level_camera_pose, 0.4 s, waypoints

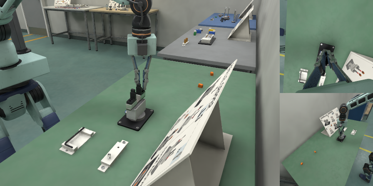R 4 333 682, 0 100 0, 100 0 5, 9. Base. Camera 455, 0 48 88, 100 0 0
R501583421500600500600500505009 B500500500

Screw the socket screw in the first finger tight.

R503583420499600500570500428006
